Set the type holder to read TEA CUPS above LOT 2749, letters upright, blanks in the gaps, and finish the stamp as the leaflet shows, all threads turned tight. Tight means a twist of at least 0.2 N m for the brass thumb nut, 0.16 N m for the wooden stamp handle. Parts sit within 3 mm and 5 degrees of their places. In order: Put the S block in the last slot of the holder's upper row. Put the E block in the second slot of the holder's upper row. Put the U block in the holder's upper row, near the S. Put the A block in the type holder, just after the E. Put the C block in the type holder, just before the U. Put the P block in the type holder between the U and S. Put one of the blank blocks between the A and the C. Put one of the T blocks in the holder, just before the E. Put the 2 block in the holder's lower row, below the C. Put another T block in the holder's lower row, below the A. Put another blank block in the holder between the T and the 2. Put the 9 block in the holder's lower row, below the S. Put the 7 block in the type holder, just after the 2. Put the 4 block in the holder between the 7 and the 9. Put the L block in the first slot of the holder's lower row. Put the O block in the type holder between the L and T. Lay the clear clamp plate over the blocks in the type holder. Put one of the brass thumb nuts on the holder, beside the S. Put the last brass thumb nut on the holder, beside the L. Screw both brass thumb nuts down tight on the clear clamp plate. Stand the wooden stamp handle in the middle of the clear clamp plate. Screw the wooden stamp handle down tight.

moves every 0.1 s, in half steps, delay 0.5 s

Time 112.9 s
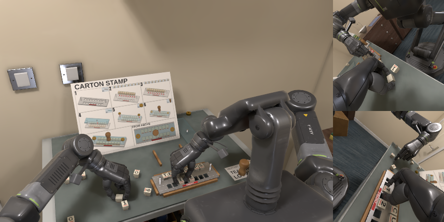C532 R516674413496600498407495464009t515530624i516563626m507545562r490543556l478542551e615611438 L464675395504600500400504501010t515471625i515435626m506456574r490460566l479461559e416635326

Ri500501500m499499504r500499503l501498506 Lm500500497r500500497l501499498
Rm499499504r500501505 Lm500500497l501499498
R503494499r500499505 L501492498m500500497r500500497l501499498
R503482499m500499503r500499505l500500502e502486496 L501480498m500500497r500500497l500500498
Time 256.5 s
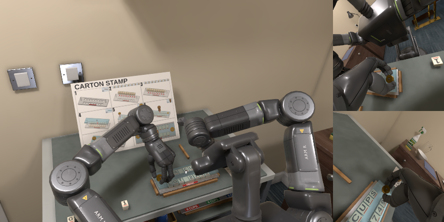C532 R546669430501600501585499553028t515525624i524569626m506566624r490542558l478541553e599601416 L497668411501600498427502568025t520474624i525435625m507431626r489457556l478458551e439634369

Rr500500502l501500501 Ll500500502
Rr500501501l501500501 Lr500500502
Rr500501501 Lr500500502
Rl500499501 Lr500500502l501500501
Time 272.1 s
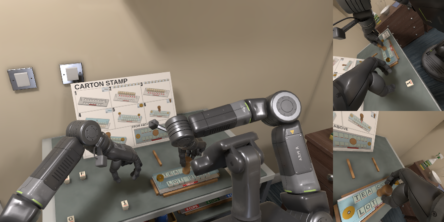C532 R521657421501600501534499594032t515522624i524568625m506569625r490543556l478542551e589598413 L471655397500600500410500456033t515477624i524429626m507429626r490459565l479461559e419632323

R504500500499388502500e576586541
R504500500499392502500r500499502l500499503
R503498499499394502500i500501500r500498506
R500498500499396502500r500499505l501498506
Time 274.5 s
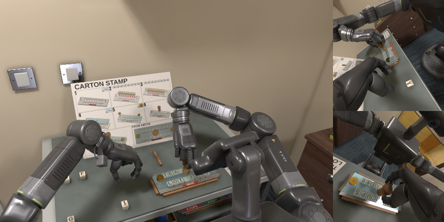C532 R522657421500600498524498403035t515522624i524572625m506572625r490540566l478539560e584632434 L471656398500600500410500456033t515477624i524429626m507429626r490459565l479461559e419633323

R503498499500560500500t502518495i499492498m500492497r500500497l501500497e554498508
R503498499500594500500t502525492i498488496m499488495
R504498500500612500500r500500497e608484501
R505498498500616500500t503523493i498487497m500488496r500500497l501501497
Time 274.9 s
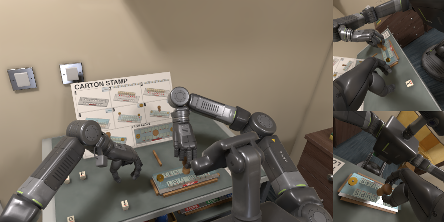C532 R522657421500600498519498402031t515524625i524569626m506569626r490540566l478539560e584632434 L471655397500600500410500456033t515477624i524429626m507429626r490459565l479461559e419633323

R504496497502616501500e606466478
R503498499501614503500r500500497
R503498499501610503500t504523493r500501497l500500498e576446457
R503498499499606502500e556428445
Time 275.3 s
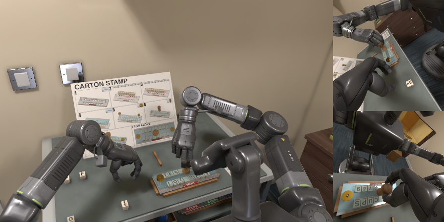C532 R522658421500600498461499408027t514526624i524569625m506568625r490540563l479539557e600630435 L471655398500600500410500456033t515477624i524429626m507429626r490459565l479461559e419633323

R501498498500602500500m499489496r500501497l500500498
R501498498502602501500
R501498498502600501500e486402420
R501498498500600500500t504524492r500501499l500501499
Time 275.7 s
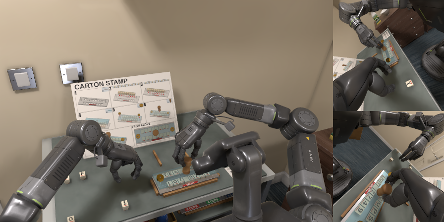C532 R522657421499600499406499467027t514526624i524568625m507568625r490540560l479540554e620621429 L471655397500600500410500456033t515477624i524429626m507429626r490459565l479461559e419633323

R501498498500602500500e442422432
R500498500500608500500e424454468
R500498500500612500500r499501499l500501499e408486502
R500498500500616500500e395508524
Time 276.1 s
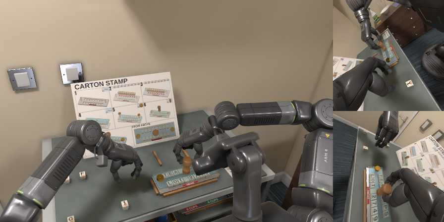C532 R522658421499600500408499539027t514526624i524568625m506567625r490541557l479540552e624603414 L471655397500600500410500456033t515477624i524429626m507429626r490459565l479461559e419633323

R500498500501616498500e387526536
R500498500499616497500e388524521
R501500498498614499500
R503500499498614499500
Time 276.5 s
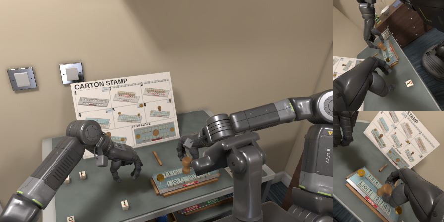C532 R522658421499600501462499592027t514525624i524568625m506567625r490542556l478541551e609592406 L471655397500600500410500456033t515477624i524429626m507429626r490459565l479461559e419632323

R503498499499600497500
R503498499499560497500
hold
R503498499
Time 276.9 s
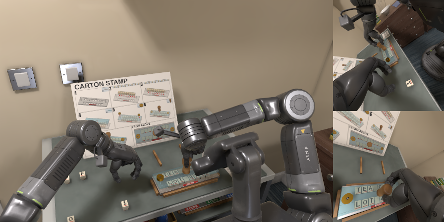C532 R522657421500600501534499594027t513525624i524567625m506567625r490542556l478542551e592595410 L471656398500600500410500456033t515477624i524429626m507429626r490459565l479461559e419633323

hold
R503498499500500500500
Rt506525493m500491497r500501500
hold
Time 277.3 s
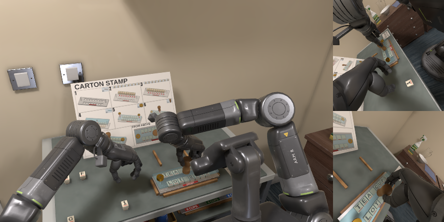C532 R521657421501600502580498560027t513525624i524567625m506567625r490542556l478542551e578596406 L471655397500600500410500456033t515477624i524429626m507429626r490459565l479461559e419633323

hold
R503498499496496500500t505519495i499491498m500493498
R503500499496486500500t502507498i500497499m500498499
R503500499496448500500t500499500i500501500m500501500
R503500499497408501500t499499500
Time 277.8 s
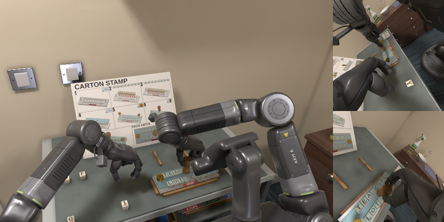C532 R521657421501600503580498560027t513525624i524567625m506567625r490543556l478542551e577596406 L471655397500600500410500456033t515477624i524429626m507429626r490459565l479461559e419633323

R503500499497388501500t499499500i500502500m500502500e584506532
R504498497498384499500t499499500i500503500m500502500
R504498495500380500500t499499499i500503500m500503500e598556568
R504498497499382502500t499499499m500502500
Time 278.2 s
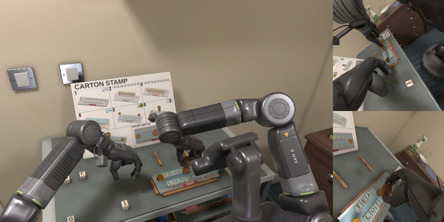C532 R522657421501600501575498567028t514524624i524568626m505567625r490543556l478542551e581596407 L471655397500600500410500456033t515477624i524429626m507429626r490459565l479461559e419633323

R504500500497382501500t500499500r500499501l500499501
R503498499499382502500t501500500i500501500r500500503e590584548
R504498497499386502500r500498505l501497503
R504498497499390502500t501501500m501501500l501499505
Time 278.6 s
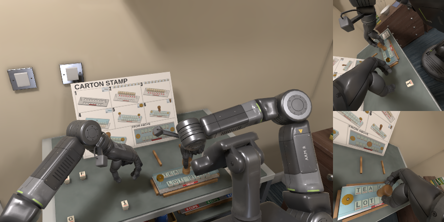C532 R521658421500600501514499599033t514521624i524570626m505569625r490543556l478542551e594597413 L471655398500600500410500456033t515477624i524429626m507429626r490459565l479461559e419633323

R504498500499394502500r500499502l501499503
R504498502499394502500r500498504l500500502e507574530
R502498501497392501500l500500502
R500498500497390501500t501500500
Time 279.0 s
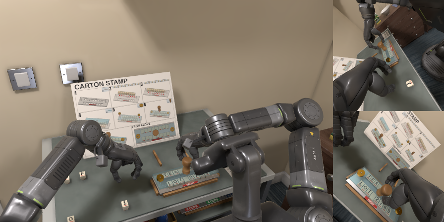C532 R521658421499600501427499569036t514520624i524572626m505571625r490542558l478541552e618618427 L471655398500600500410500456033t515477624i524429626m507429626r490459565l479461559e419633323

R503500499497388501500r500500502
R503498499499384502500l501500502e414540521
R501498498499384502500e404518511
R501498498500384500500r500501501e393504501
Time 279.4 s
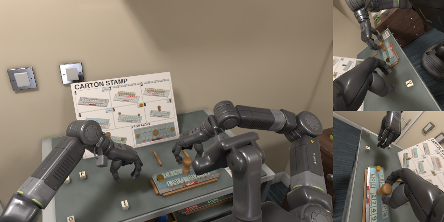C532 R522658421500600500400499507036t514521624i524572626m506572625r490541561l478539555e621630432 L471655398500600500410500456033t515477624i524429626m507429626r490459565l479461559e419633323

R501498498500394500500l500500501
R502496496500414500500e414496489
R504500497501428498500e441478485
R504498500501436498500e463436475
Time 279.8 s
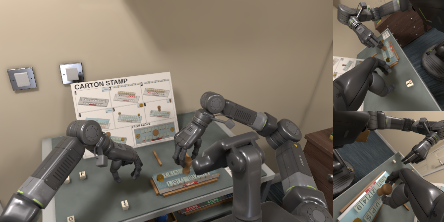C532 R522658421499600499434498425036t515521624i524572626m506572625r490540565l479539558e603642438 L471656398500600500410500456033t515477624i524429626m507429626r490459565l479461559e419633323

R503496499500460500500e479438479
hold
hold
hold
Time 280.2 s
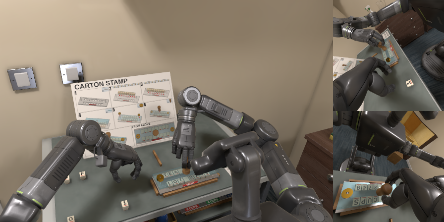C532 R521658421499600497500497400036t515521624i524572626m506572625r490540566l479539559e585640437 L471655397500600500410500456033t515477624i524429626m507429626r490459565l479461559e419633323

hold
hold
R504498497502502501500t500504500i500494500m500495500
R504498497502506501500
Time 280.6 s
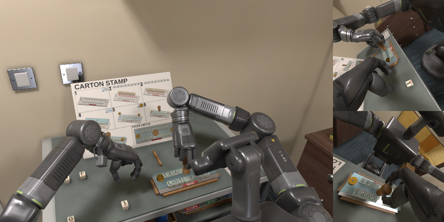C532 R521657421500600497523498403036t515521624i524572626m506572625r490540566l479539559e583632434 L471655397500600500410500456033t515477624i524429626m507429626r490459565l479461559e419633323

R504498500500512500500i500494500m500495500
R503498499500524500500t500499500i500498499m500500499
R503500499500558500500t501508498i499494498m500496498r500500499l500500499
R503500499500594500500t502518496i498490497m499491497r500500497l500500497e590492508
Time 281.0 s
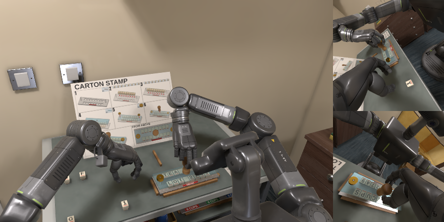C532 R521657421500600498523498403036t515521624i524572626m506572625r490540566l479539559e584632434 L471655397500600500410500456033t515477624i524429626m507429626r490459565l479461559e419633323

R504498500500612500500t503524493i498488497m499489497l501500497
R504496500500616500500i498487497r500500497e611476492
R503498499500616500500t504523493m500489496r500500497l501501498
R503498499501614503500i498486496l501501498e594454466
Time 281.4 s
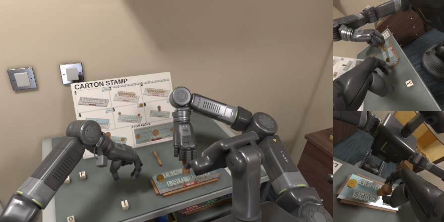C532 R521658421500600498509498400031t515523624i524568626m506569625r490540566l479539559e589632435 L471655397500600500410500456033t515477624i524429626m507429626r490459565l479461559e419633323

R503498499501610503500r500500497l500500498
R503498499501608503500t503523493r500500497l500500498e558430446
R503498499500602500500
R503498499500600500500m500490497r500501497l500501498e510408429
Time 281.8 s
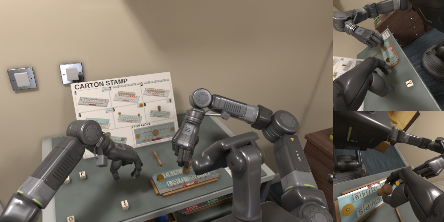C532 R522658421500600499434499425027t514526624i524568625m505568625r490540563l479539556e612627433 L471655397500600500410500456033t515477624i524429626m507429626r490459565l479461559e419633323

R501498498502598501500
R501498498502600501500
R503498499500602500500r500501499l500501499e443422430
R503498499501608498500e423446456
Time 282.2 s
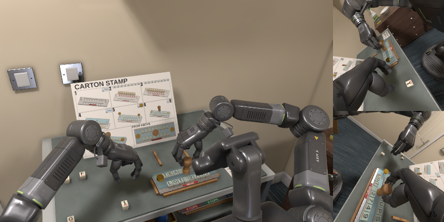C532 R522658421499600499400499495027t515525624i524568625m506567625r490540559l479540554e624613423 L471655397500600500410500456033t515477624i524429626m507429626r490459565l479461559e419633323

R500498500501614498500e406474488
R500498500500614500500r499501499e396500514
R500498500500616500500e389520531
R500498500500614500500e390536538
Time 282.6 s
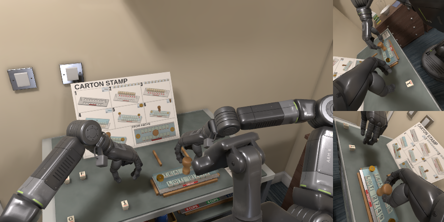C532 R522658421499600500422499563027t515525624i524567625m506567625r490541557l478541552e618594407 L471655397500600500410500456033t515477624i524429626m507429626r490459565l479461559e419633323

R501498498500614500500
R503500499498614499500
R503498499499600497500e425502475
R502498501498560499500
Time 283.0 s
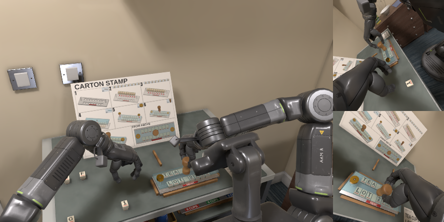C532 R522658421500600501493499600027t515525624i524567625m506567625r490542556l478542551e598593408 L471655397500600500410500456033t515477624i524429626m507429626r490459565l479461559e419633323

R502498501500520500500
hold
hold
R502498501497496501500t503516496i499492498m500494498
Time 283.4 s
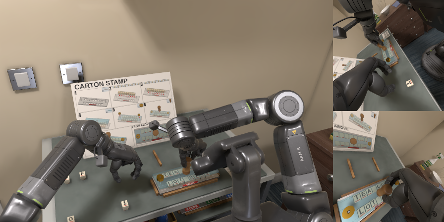C532 R522658421501600501569499573027t514525624i524567625m506567625r490542556l478542551e579596407 L471655397500600500410500456033t515477624i524429626m507429626r490459565l479461559e419633323

R502498501497486501500t501504500i500498500m500498500
R502498501499448502500t500499500i500501500m500501500
R502498501499408502500t500499500i500501500m500502500e566498521
R503500499497386501500t500499500i500502500m500502500e586514542
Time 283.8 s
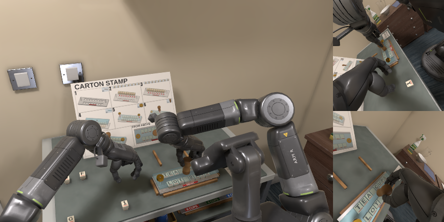C532 R522658421502600501580498560027t514525624i524567625m506567625r490542556l478542551e577596406 L471655397500600500410500456033t515477624i524429626m507429626r490459565l479461559e420632323

R504498497497384501500t499498500i500503500m500502500e592540562
R504498497499384502500i500503500m500502500
R503500499499384502500
R504498497499384502500m500502500r500499502l500499501e599568548
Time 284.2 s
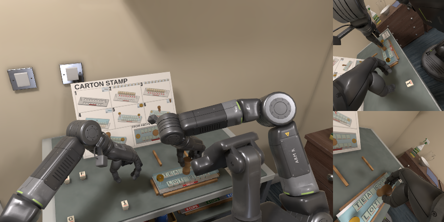C532 R521658421501600502562498578030t514523624i524567625m506568626r490542556l478542551e585595408 L471655397500600500410500456033t515477624i524429626m507429626r490459565l479461559e419633323

R504498497499384502500t501501500i500501500r500499504l501498503
R503498499499388502500l501497504
R502498501499392502500r500499507l501499505e554582535
R503498499499394502500r500499505
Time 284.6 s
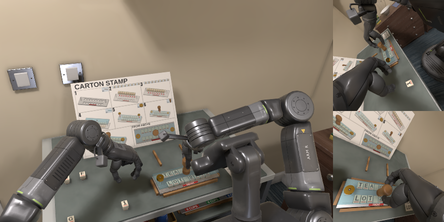C532 R522658421500600501492499600035t514521624i524570625m506570625r490542556l478542551e600602418 L471655398500600500410500456033t515477624i524429626m507429626r490459565l479461559e419633323

R503498499498394504500r500499504l500500503
R502498501496394503500t501500500r500500502
R502498501497392501500r500500502l500500502e455558529
R501498498500390500500
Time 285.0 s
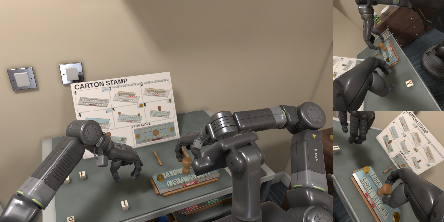C532 R522658421500600501415499552036t514521624i524572625m506572626r490541560l479539555e620622429 L471655397500600500410500456033t515477624i524429626m507429626r490459565l479461559e419633323

R499498497499386502500
R501500498497384501500e400528514
R501500498500384500500e394506502
R501498498500394500500
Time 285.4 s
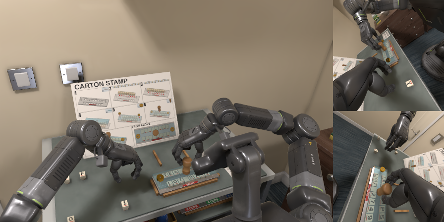C532 R522658421499600500403499477036t515521624i524572625m506572626r490540565l478539558e617636435 L471655398500600500410500456033t515477624i524429626m507429626r490459565l479461559e419633323

R501498498500414500500e411496490
R503498499501428498500e436480485
R504498497503438499500e462442477
R504498497503460499500e481442480
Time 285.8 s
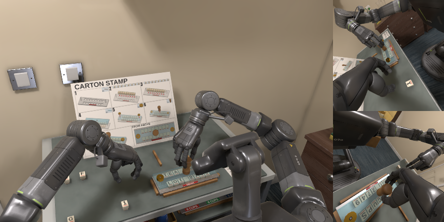C532 R522658421499600498452498412036t515521624i524572625m506572626r490540566l478539559e597642438 L471656398500600500410500456033t515477624i524429626m507429626r490459565l479461559e419633323

hold
hold
R502498501
Rt500503500i500497500m500497500
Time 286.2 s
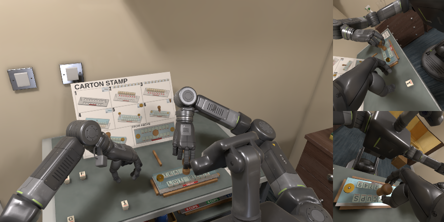C532 R522658421500600497512497401036t515521624i524572625m506572626r490540566l478539559e584636435 L471655398500600500410500456033t515477624i524429626m507429626r490459565l479461559e419633323

R501496498500502500500t500505500i500495500m500495500
R503498499500506500500t500505500i500495500m500495500
R503498499500512500500t500505500i500499500m500499500
R504498500500524500500t500505499i499497499m500497499
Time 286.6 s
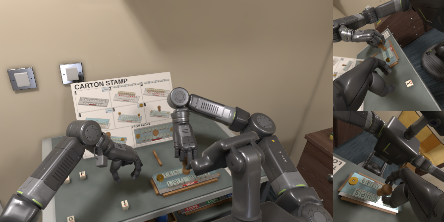C532 R522658421500600498523498403036t515521624i524572625m506572626r490540566l478539559e583633434 L471655398500600500410500456033t515477624i524429626m507429626r490459565l479461559e419633323

R503500499500560500500t502514496i499493498m500492497r500500497l501500498e554496508
R503500499500594500500t503522493i498488497m500488495
R504498500499610502500t503524492i498487496m500488495r500500497l501500497e610488502
R505498498501614503500i498486497m500488496r500500497
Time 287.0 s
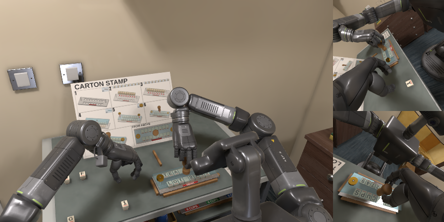C532 R522658421501600498521498402030t515524625i524569626m506569626r490540566l478539559e584633434 L471655397500600500410500456033t515477624i524429626m507429626r490459565l479461559e419633323

R504498497502614501500r500500497l501500498e604468479
R503498499500614500500t504523493l500500498
R503498499499612502500r500500497l500500498e580440454
R503498499499606502500
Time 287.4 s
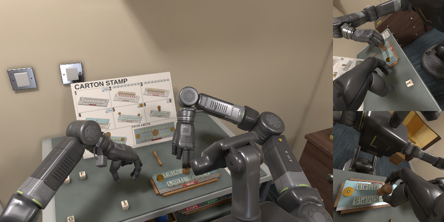C532 R521658421500600498471498404027t514526624i524569625m506568625r490540564l479539558e601631436 L471655398500600500410500456033t515477624i524429626m507429626r490459565l479461559e419633323

R503498499502600501500r500501497l500501498
R501498498502598501500e510412434
R501498498500598500500
R501498498500598500500t504524492r500501498l500501498e466404419
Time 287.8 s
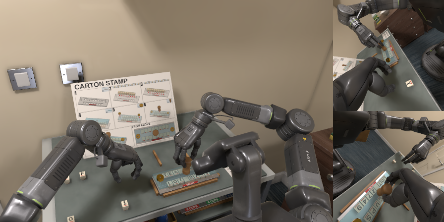C532 R522658421500600499414499449027t514526624i525568626m506568625r490540561l479540555e616626432 L471655397500600500410500456033t515477624i524429626m507429626r490459565l479461559e419633323

R501498498500600500500e444414424
R501498498501606498500e424444454
R500498500501612498500t504525492r500502499e409480496
R500498500500614500500e396506523
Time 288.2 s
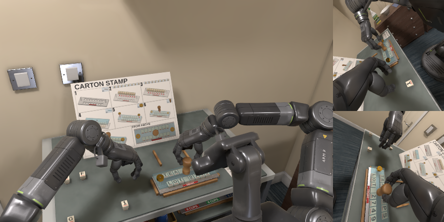C532 R522658421499600500404499529027t515526624i525568626m506567625r490541558l478541553e624604416 L471655397500600500410500456033t515477624i524429626m507429626r490459565l479461559e419633323

R500498500500616500500e388522534
R500498500499616497500e387524523
R501500498499616497500
R501500498499616497500
